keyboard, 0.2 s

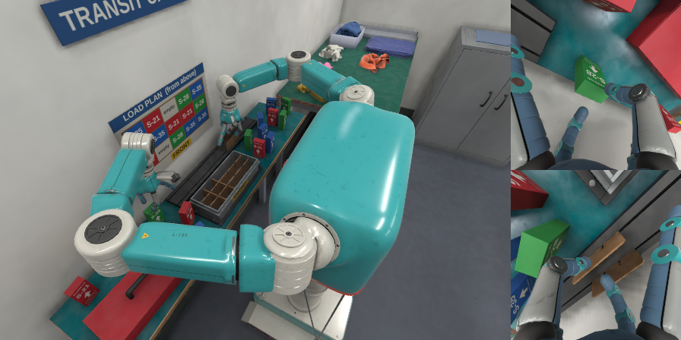R -111 668 853, 0 100 0, -88 0 48, 21, tips 0 -17 123, 94 0 110, 0 17 123, -94 0 111. L -345 638 463, -14 97 -19, 80 0 -60, 33, tips 0 23 124, 96 0 108, 0 -23 123, -90 0 114. Base. Camera 744, -1 73 69, 100 2 0

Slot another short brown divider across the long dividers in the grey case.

-
